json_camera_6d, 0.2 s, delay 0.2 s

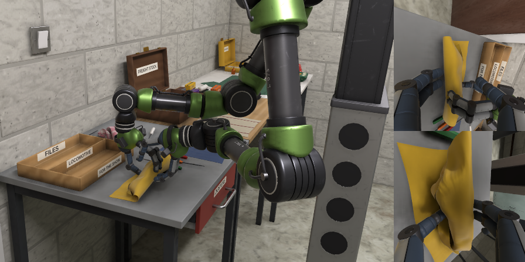R -147 123 1280, 54 84 4, 75 -46 -47, 42, tips 0 -29 144, 12 30 146, -12 29 146. L -134 104 1197, -63 64 44, -70 -71 3, 59, tips 0 39 146, 12 -38 147, -12 -38 147. Base. Camera 1381, 5 -94 -33
{"right": {"position": [-0.147, 0.123, 1.280], "rotation": [0.374, -0.284, 0.883, 0.753, -0.463, -0.468], "gripper": 0.042, "thumb": [0.000, -0.029, 0.144], "index": [0.012, 0.030, 0.146], "middle": [-0.012, 0.029, 0.146]}, "left": {"position": [-0.134, 0.104, 1.197], "rotation": [-0.330, 0.293, -0.897, -0.703, -0.711, 0.026], "gripper": 0.059, "thumb": [0.000, 0.039, 0.146], "index": [0.012, -0.038, 0.147], "middle": [-0.012, -0.038, 0.147]}, "base": [0.000, 0.000, 0.000]}

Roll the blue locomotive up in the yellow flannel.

{"right": {"position": [-0.147, 0.121, 1.280], "rotation": [0.370, -0.287, 0.884, 0.735, -0.492, -0.467], "gripper": 0.027, "thumb": [0.000, -0.016, 0.141], "index": [0.012, 0.018, 0.144], "middle": [-0.012, 0.017, 0.143]}, "left": {"position": [-0.132, 0.104, 1.200], "rotation": [-0.335, 0.293, -0.896, -0.690, -0.723, 0.022], "gripper": 0.060, "thumb": [0.000, 0.039, 0.146], "index": [0.012, -0.038, 0.147], "middle": [-0.012, -0.038, 0.147]}, "base": [0.000, 0.000, 0.000]}
